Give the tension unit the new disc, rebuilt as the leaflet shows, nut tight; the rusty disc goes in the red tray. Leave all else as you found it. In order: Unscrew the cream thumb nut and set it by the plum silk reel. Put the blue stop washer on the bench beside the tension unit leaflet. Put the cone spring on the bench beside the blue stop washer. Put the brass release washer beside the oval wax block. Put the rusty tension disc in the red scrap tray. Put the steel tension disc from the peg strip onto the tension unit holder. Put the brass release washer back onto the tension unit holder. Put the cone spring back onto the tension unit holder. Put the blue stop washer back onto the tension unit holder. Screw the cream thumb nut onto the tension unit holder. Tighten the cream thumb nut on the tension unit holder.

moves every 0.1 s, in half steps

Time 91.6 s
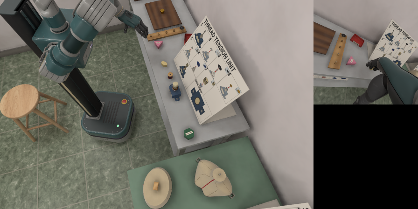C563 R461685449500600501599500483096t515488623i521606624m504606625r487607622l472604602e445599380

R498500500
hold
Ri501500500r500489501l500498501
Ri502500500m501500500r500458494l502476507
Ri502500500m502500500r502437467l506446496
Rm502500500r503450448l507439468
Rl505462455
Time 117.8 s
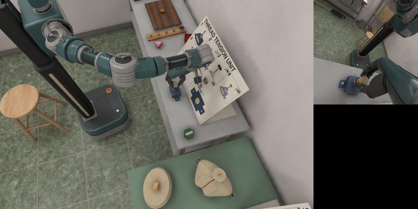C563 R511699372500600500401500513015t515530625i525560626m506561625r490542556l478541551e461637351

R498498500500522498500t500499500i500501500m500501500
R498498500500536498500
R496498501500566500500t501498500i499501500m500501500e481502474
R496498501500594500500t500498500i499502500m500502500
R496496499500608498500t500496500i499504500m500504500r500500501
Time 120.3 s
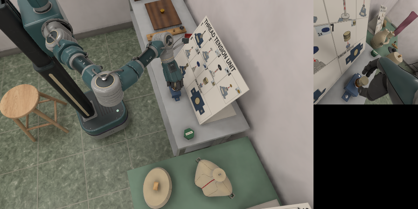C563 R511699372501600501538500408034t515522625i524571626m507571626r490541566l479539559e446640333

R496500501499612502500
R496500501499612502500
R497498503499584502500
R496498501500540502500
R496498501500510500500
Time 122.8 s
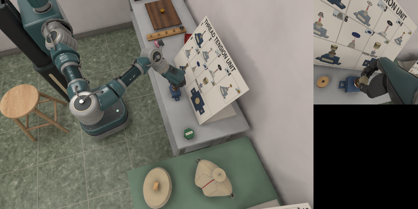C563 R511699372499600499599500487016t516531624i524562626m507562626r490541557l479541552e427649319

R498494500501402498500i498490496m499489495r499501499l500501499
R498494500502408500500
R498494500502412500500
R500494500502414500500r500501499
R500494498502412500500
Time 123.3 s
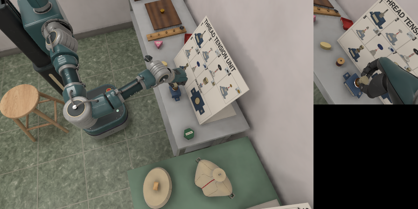C563 R510699372500600499581501558015t516531624i524561625m506562626r490542556l478542551e421652317

R500494500502410500500
R500494500502404501500
R500496500500400502500
R500496500500394502500e581460552
R498496500500390502500
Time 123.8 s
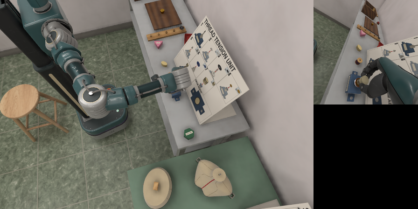C563 R511699372500600499497501600015t516531624i524562625m506562626r490543556l478542551e435645324

R498496500500386502500e593458578
R498496500500386502500
R498494500500386500500
R499496502500388502500
R499496502499388502500e554486577
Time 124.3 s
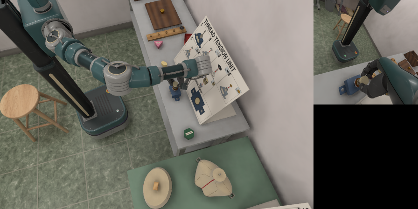C563 R511699372501600501418500558015t515531624i524561625m506563626r490543556l478542551e455639343

R497496503496394501500
R496496501498432500500
R496496501499474502500
hold
hold
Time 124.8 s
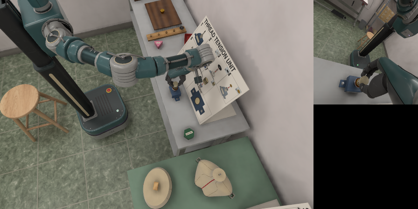C563 R511699372500600500401500511015t515531624i524561625m506562625r490543556l478542551e460637351

R496496501500504500500t500515496i498492498m500492497
R496496501500510500500t500505499i499497499m500497499
R496496501500522500500t500499500i500501500m500501500
R498498500500536498500i500502500m500501500
R498498500500566498500t501499500i500502500m500502500e486506475
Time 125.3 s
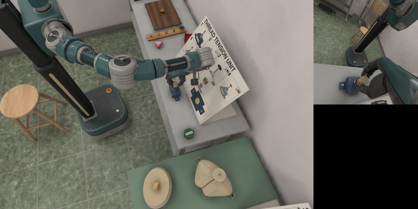C563 R511699372500600500405500531020t515529625i524563625m506565626r490543556l478542551e459638349

R496498501500594500500t501498500i500502500m500502500
R496496501500608500500t500495500i500505500m500505500r500499501l500499501
R496496501501610498500t500494500i500507500m500506500r500497503l500500503e436510425
R496496501501612498500m500504499r500498506l500499503
R496498501501612498500l501498506
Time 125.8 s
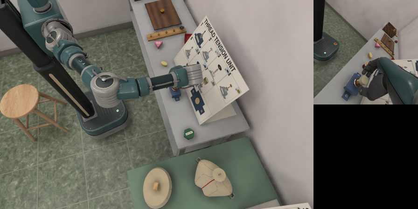C563 R511698372500600499463501593032t515523625i524570625m506570626r490540559l478541554e446640332

R496498501501612498500r500500503
R499496502501610498500r500500502l500500503
R497496503501604498500r500500502l500500502
R497496503501598498500r500500502
R497498503501594498500r500500502e447532478
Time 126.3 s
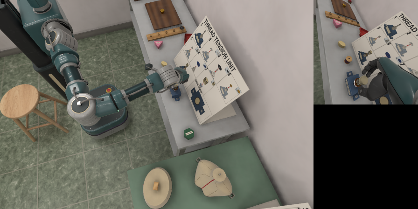C563 R511699372499600499562501579033t515523625i524571625m506571625r490540564l478539559e425650318

R497498503501592498500r500500502
R499496502501590498500
R497498503500588500500
R497500503500588500500
R499500502500594500500
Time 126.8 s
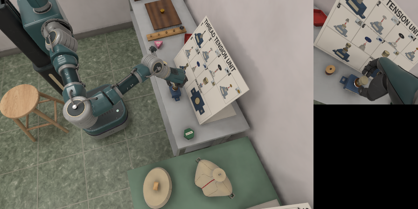C563 R510699372500600500600500509033t515523625i524571625m506571625r490540566l478539559e421652317

R499498502500600500500
R499498502500606500500
R500500500498610500500
R498500500498612500500e587456561
R498500500499612502500
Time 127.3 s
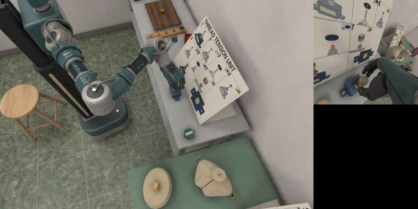C563 R511699372501600501564500423033t515523625i524571625m506571625r490540566l478539559e438644326

R498496500499612502500
R496500499499612502500e571476571
R496500501499612502500
R496498501499612502500e550490562
R496498501499584502500
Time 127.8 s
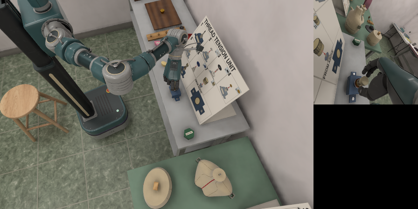C563 R511699372501600500479500402033t515523625i524571625m506571625r490540566l478539559e455638343

R496498501500540502500
hold
R496498501500500500500
Rt500502500i499499500
Rt500506500i499495500m500496500
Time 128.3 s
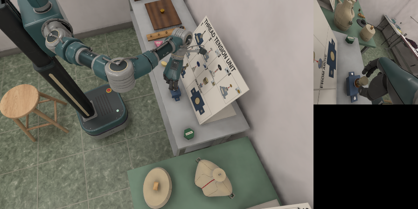C563 R511698372500600500462500407032t515524625i524571625m506571625r490540566l478539559e457638346

Ri500495500
R498500500500498500500t500505500i500495500m500496500
Rt500505500i500495500m500496500
Rt500505500i500495500m500496500
Rt500500499i500495500m500496500
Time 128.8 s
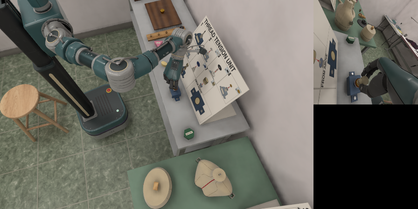C563 R511699372500600500463500407019t515530625i524563626m506564625r490540566l478539559e457638346

R496498501500494500500t500502499i500499500m501500500
R496498501500486500500t501510498i499496499m500497499r500500499
R496498501500458500500t501518495i499493497m500494497r500500497l501500497
R498498500500422500500t501516495
R496498499500396500500r500500497e454502445
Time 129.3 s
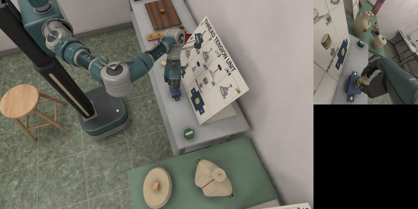C563 R511699372500600500503500400016t515531624i524562625m507563625r490540563l479539557e454638341

R496496499500388498500t501517495i499493498m499494498r500500497l501501498
R496496501500386498500t501519494i498492498m499493498l501501498
R498496500500388500500t501521493i498491497m499492497r500500497l500500498
R498496500500388500500l500500498
R498496500500388498500t501520493r500501497l500500498
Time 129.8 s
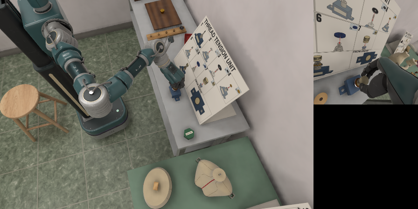C563 R511699372499600499587501450016t516532624i524562625m505563625r490540559l479540554e436645324

R498496499501390498500l500501498
R498494499501396498500
R500494498501402498500
R500494500502406500500r500501499l500501499e471520491
R500494500502410500500
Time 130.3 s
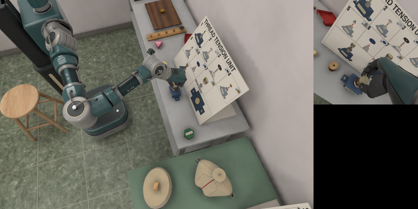C563 R510699372499600499592501538016t516532624i524562625m505563625r490541557l478541552e421652317

R500494500502410500500
R500494500502410500500t500519494r499501499
R500494500502408500500
R500496500502404500500
R500496500500400500500
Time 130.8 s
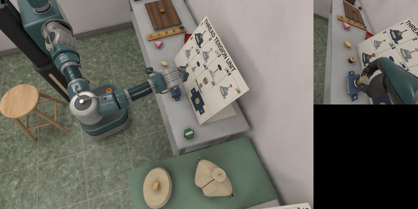C563 R510699372500600499533501594016t516532624i524562625m505563625r490542556l478542551e428649320

R500496502500394502500
R500496502500388502500e593456568
R500496502500386502500
R499496502500388502500
R499498502500388502500e581480587
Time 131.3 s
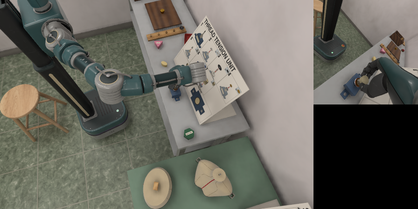C563 R511699372501600500438501579016t516532624i524563625m505563625r490542556l478542551e449640336

R499498502499386502500
R497496503498386500500
R497498503499396502500e537490559
R497498503499436502500
hold
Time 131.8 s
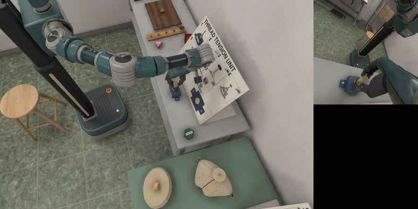C563 R511698372500600500401500511016t515532624i524562625m505563625r490542556l478542551e460636350

hold
Rt499518494r500501500
R497498503500504500500t500509498i499495499m500496499
R497498503500510500500t501500500i500501500m500500501r500499500
R496498501500522500500t500499500m500501500r500499500
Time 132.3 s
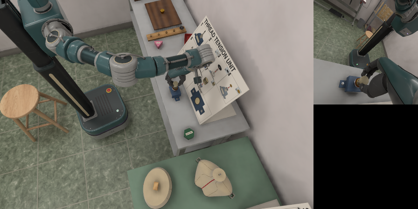C563 R511698372500600500401500514017t515531625i524563625m505564625r490543556l478542551e460637351

R496498501500536500500t500499500i500502500m500502500
R496498501500566500500t500499500i500502500m500502500
R496498501500594498500t500497500i500503500m500503500e467510450
R496498499500608498500t500492500i500506500m500506500r500499502l500500502
R496496499502612500500t500493500m501504500r500499506l500499503e439512426
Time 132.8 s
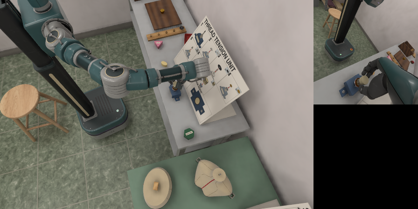C563 R511699372500600499429501571026t515526625i524567625m505568625r490541557l478542552e453639340

R496496501502612500500t500496500l501497504
R497496503501612498500l501498505
R497496503501612498500r500500502l500500503
R498496500501610498500m500501500r500500502l500500503
R498496500501606498500r500500502
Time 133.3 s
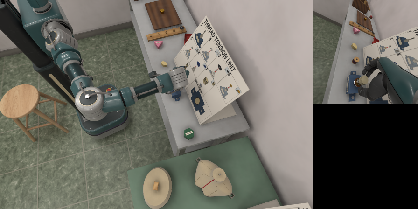C563 R511698372499600499522501598033t515522625i524571625m506570625r490541563l478540558e432646322

R497496503501600498500r500500502
R497498503501594498500r500500502l501500501e447532478
R497498503501590498500
R499496502501590498500
R499498502500588498500
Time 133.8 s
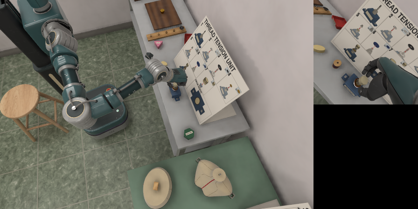C563 R511698372500600500588500547034t515522625i524571625m506571625r490541566l479539559e420653316

R499498502500588500500
R497500503500594500500
R499498502500600500500
R499500502500606500500
R499500502498610500500e580460548
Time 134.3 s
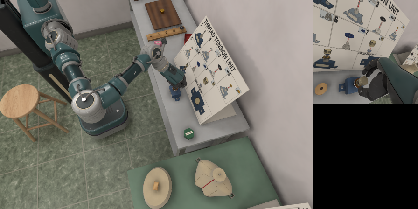C563 R511698372500600501589500454034t515522625i524571625m506571625r490541566l479539559e429648321

R498500500498612500500
R500498500498612500500e587454569
R496500501499612502500
R498496500499612502500
R496498501500612502500e560482568
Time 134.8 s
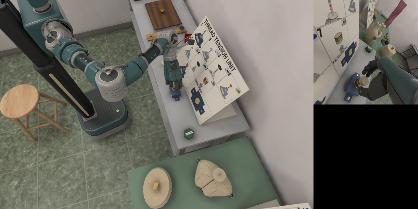C563 R511698372501600500509500400034t515522625i524571625m506571625r490541566l479539559e450639337

R496500501500612502500
R496498501499584502500
R496498501499540502500
hold
hold
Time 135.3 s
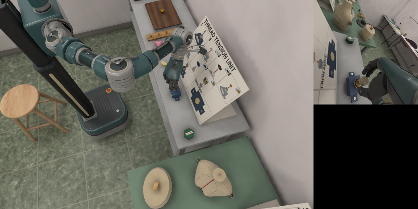C563 R511698372500600499462499407034t515522625i524571625m506571625r490541566l479539559e457638346

Rt500503500i500499500m500499500
Rt500507500i500495500m500495500
R497500503500498500500
R496500501t500506500i500495500m500495500
Rt500506500i500495500m500495500
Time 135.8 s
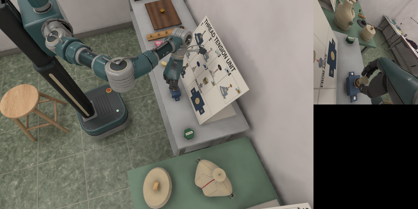C563 R511698372500600499463499407022t515529625i524565626m506565625r490541566l479539559e457638346

Rt500501500i500495500m500495500
R498500500500498500500t500500499i500494500m500495500
R498500500500492500500t500507498i500498499m500498499
R496500501500478500500t501516496i499496498m500496498r500500498l500500499
R498498500500444500500t502523493i498493497m500493496r500500497l500500497
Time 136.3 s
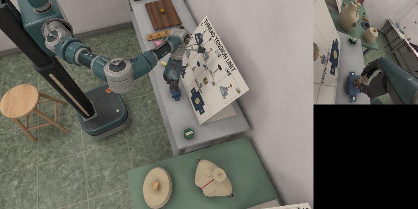C563 R511699372500600500475500403017t515530625i524562625m506562625r490541565l479539559e457638345

R498498500500408500500t502524492i498490497m499491496e461502452
R496498501500390500500t502522493r500500497l501500497
R496496501500388498500r500500497
R498496500500388500500m500491496l501501498
R498496500500388500500r500500497l500500498
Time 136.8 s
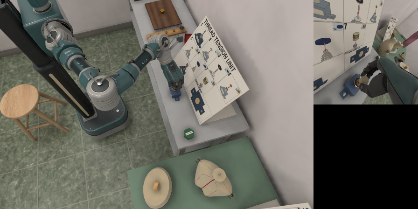C563 R511699372499600499566500425016t515531625i524562625m506562625r490540560l479540555e443642330

R498496500501386498500
R498496500501388498500r500501497l500500498
R498496500501392498500
R498496500500398498500e438536474
R498494500501404498500r500501498l500501499
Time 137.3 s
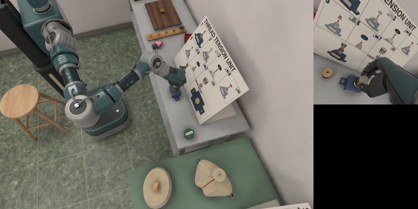C563 R510699372500600499599501512016t515532625i524562626m506562625r490541557l479540552e423651317

R500494500502408500500
R500496500502410500500
R500496500502410500500t501521493i498489496r499501499l500501499
R500496500502410500500
R498496500500406500500
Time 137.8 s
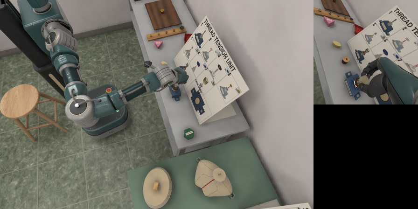C563 R510699372500600499559501581015t515532625i524562625m506562625r490543556l478542551e423651318

R499496502500402500500
R499496502500396500500e577460545
R499496502500392502500
R499496502500388502500
R499496502500386502500
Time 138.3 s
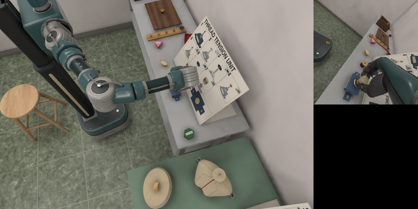C563 R511698372501600500467501594015t515532625i524562625m506562625r490543556l478542551e442642329

R497498503500386502500e583478585
R497498503498386500500
R497496503498386500500
R497498503499386502500e548488571
R496498501497410503500
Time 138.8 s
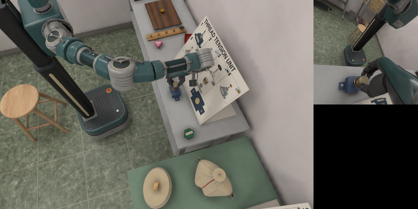C563 R511698372501600501403501522015t515532625i524562625m506562625r490543556l478542551e459638348

R496496501497454503500
hold
hold
R496498501500504500500t500516495i499492498m500493498
R496498501500510498500t500505498i500497499m500498499
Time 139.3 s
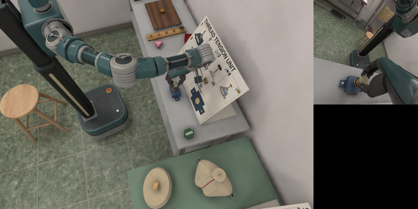C563 R511698372500600500401500513016t515532625i524562625m506563625r490543556l478542551e461638351

R496498501500522498500t500499500i500501500m500501500
R496498501500536500500t500499500
R496498501500566500500t501499500i499502500m500502500
R496498501500594500500t501499500i500503500m500502500e468506454
R496498499500608500500t501494500i500506500m500505500r500499502l500499501
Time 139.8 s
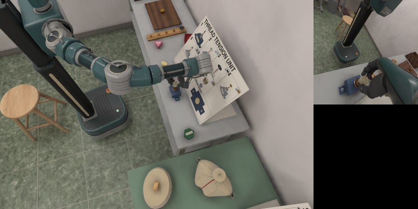C563 R511698372500600499417500556021t515528625i524565625m506565625r490543556l478542551e456639344

R496496501500610498500t500493500i500507500m500506500
R496496501501612498500i500504500r500500505l501498505
R496496501501612498500t500498499r500499504l501499504
R496496501501612498500r500499507
R497498503501610498500l500500502
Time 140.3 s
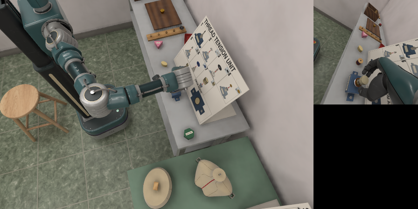C563 R510698372499600498502502600033t515522624i524571625m506571625r490541562l478540555e436645325

R499496502501604498500r500499504
R499496502501600498500r500500502l500500502
R497498503501594498500
R497498503501590498500l501500502e461520485
R497498503501588498500
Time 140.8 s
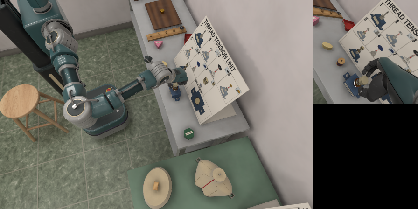C563 R511698372500600500584501555033t515522624i524571625m506571625r490540566l478539558e421651317

R497498503500588498500
R497498503500590500500l500500501
R499498502500594500500
R499500502500600500500
R499500502500606500500
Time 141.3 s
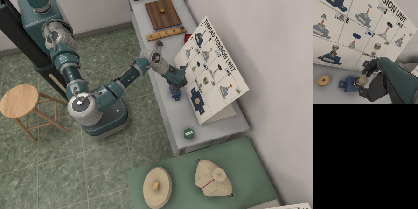C563 R510698372500600500596500473033t515522624i524571625m506571625r490540566l478539559e426650319

R499500502500610500500
R498500500498612500500
R498500500499612502500e587454569
R498500500499612502500
R498496500498612500500
